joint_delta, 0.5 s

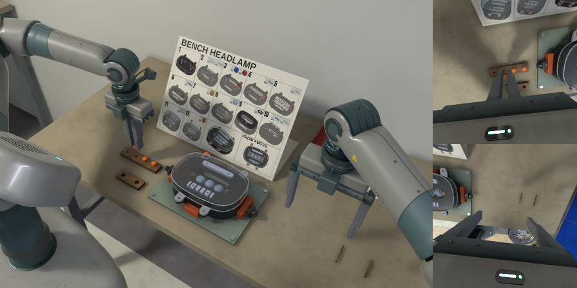R joints 113 53 -86 114 -68 104 -121, 501 -279 168, 0 0 -100, 10 -99 0, 128. L joints 125 54 -116 127 108 -80 74, 468 269 66, 0 -1 -100, 11 -99 1, 12. Torso joints 559. Camera -14 -396 840, 57 44 -70, 63 -78 2

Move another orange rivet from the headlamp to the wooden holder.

R500500500500500500501500 L477510489513467513507488
